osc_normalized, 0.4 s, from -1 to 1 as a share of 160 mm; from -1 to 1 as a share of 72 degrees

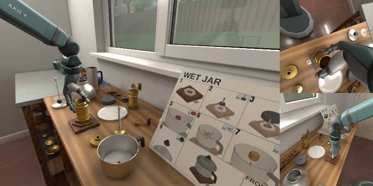R 562 74 887, 25 -55 -80, -33 73 -60, 78, tips 15 0 125, 24 93 126, 6 93 125. Base. Camera 398 -480 1152, 62 70 -36, 75 -66 2

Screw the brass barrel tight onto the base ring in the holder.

[-0.007, -0.007, -0.003, -0.002, 0.002, 0.639, -0.64, 0.000, 0.000, 0.000, 0.000, 0.000, 0.000, 0.000, 0.000, 0.000, 0.000, 0.000, 0.000]
